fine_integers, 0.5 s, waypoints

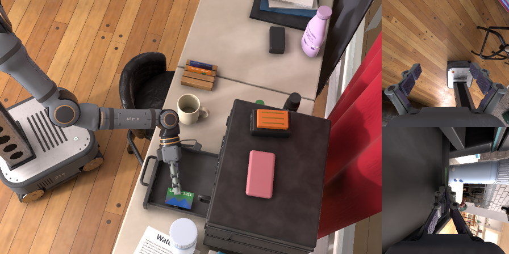R 345 -725 69, -31 -82 -47, -36 -36 86, 1. L 640 216 130, 0 0 -100, 0 -100 0, 106. Camera 122 -1111 1499, 24 35 -91, 85 -52 2
34453,-72461,6902,19802,-5862,-954,106,64049,21579,12951,-31395,-12,18,10600

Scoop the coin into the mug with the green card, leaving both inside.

34496,-72366,5388,19014,-5256,-1428,0,64094,21678,12938,-31410,-22,16,10600
